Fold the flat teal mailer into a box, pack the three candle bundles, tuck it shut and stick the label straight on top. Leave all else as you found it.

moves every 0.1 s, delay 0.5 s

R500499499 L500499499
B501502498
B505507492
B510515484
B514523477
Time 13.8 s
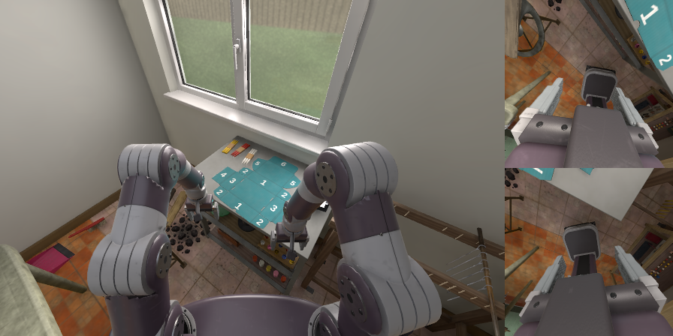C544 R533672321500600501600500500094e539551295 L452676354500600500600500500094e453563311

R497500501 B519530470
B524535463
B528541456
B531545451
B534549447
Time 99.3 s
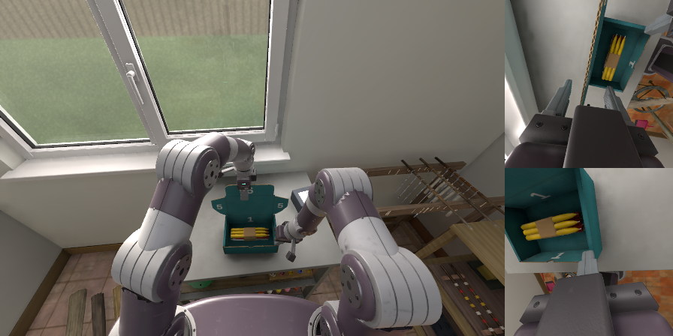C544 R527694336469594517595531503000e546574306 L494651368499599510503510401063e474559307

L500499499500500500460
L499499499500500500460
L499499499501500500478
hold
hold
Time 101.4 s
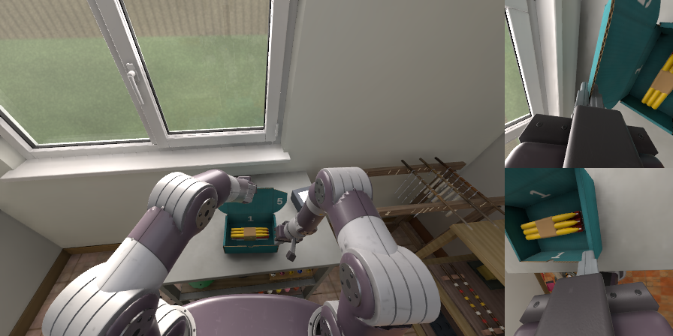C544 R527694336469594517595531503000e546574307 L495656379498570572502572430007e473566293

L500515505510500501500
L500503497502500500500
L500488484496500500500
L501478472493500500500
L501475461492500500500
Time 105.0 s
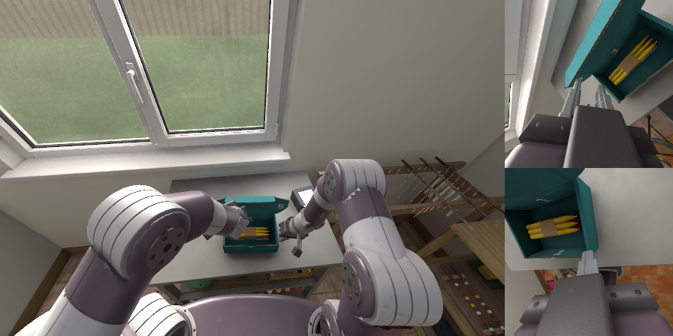C544 R531687337469594517595531503000e549567305 L484654347490575565538563432031e468555275

R513487518497499498500 L480507506489482488500
R511489515497499498500 L483506506491484490500
R511490515498499499500 L484506506491485491500
R511490518498499499500 L482507507490484489500
R509488527497499498500 L476509511487479485500
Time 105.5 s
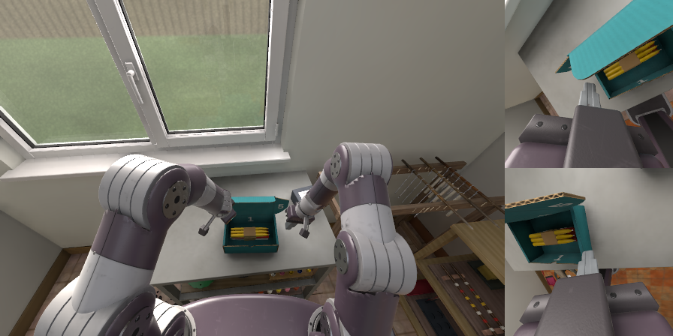C544 R539680348471595509596529502000e554563312 L473661350492591541573533440000e465551289

R505488533496499498500 L472510516484474481500
R497493531 L474510523484475481500
R493497523 L482508526487480485500
R495498511 L496504526493489493500
L506500521
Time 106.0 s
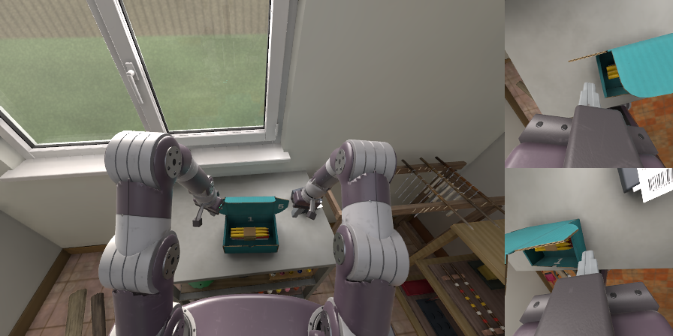C544 R546674358472596503596527503000e557564314 L462665353502598520593506463000e458551304

L507498511
hold
L501499499501500500500
L500500499
hold
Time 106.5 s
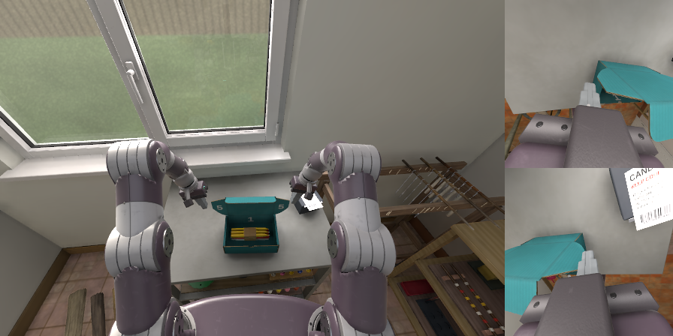C544 R546671371474597499597526502000e556570319 L453670365526597500597474503000e445565316

hold
R495499497 L506499498
R490499495500501500500 L510499498500501500500
R491500493 L509500495
R495501491 L506500491
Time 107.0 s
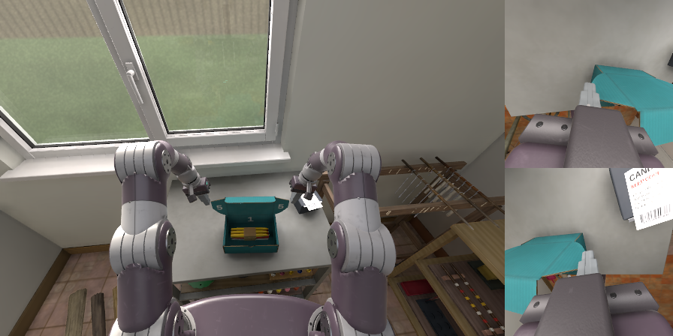C544 R546671371474597499597526502000e556570320 L454670369526597501597474503000e445567318

R494502487500500503500 L506501487500500497500
R493503483500500505500 L507502485500500495500
R492503480499500506500 L509502481500500494500
R489503478499500507500 L512503478499500493500
R486504479498500505500 L515503479498500495500
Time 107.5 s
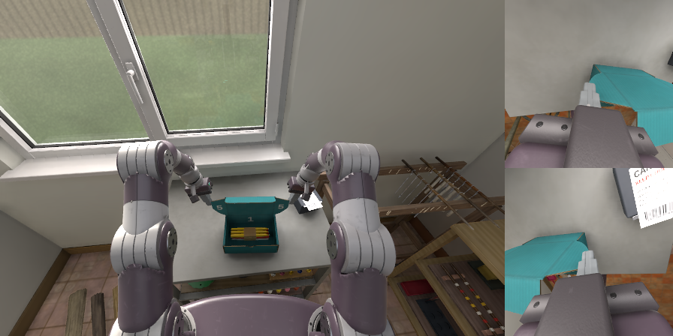C544 R543671370475597500597525502000e554568319 L456670368525597501597475502000e447567318

R484504481496499502500 L517503481496501498500
R482504483493498501500 L519504484494502499500
R480504485492497500500 L521505487492503499500
R478504489492497498500 L522505490491503501500
R480506492491497496500 L521505493491503504500
